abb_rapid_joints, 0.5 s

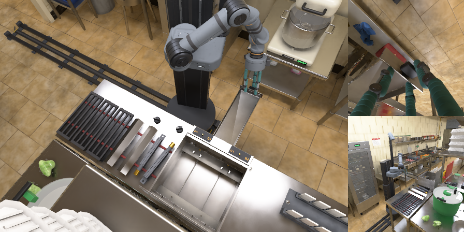R joints -5 -115 52 99 -50 48 63, 135 391 940, 39 12 -91, -89 28 -35, 48. Torso joints 867. Base. Camera 904 242 2072, -41 -18 -89, -26 96 -8
MoveAbsJ [-5.3,-114.8,51.7,98.7,-49.8,48.3,63.5], vmax, fine, tool0;
g_MoveTo 48.4;
Set_torso [866.9];
Set_base [0.0,0.0,0.0];

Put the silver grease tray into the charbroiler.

MoveAbsJ [-0.7,-115.5,51.3,101.8,-53.6,46.1,64.6], vmax, fine, tool0;
g_MoveTo 36.2;
